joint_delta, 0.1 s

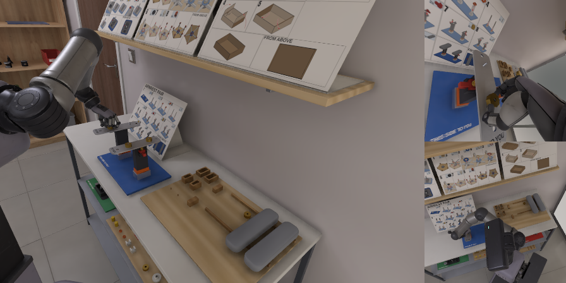R joints 122 2 33 92 115 76 -25, 483 -89 172, 1 0 -100, -3 -100 0, 11, tips 14 23 91, 15 54 92, 6 38 53, -9 36 47. Torso joints 820. Base. Camera -430 -633 655, 88 9 -47, 13 -99 5

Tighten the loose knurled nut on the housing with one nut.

R419495502313692631672489t501508497i501491496m500500500r500500500 B500500500
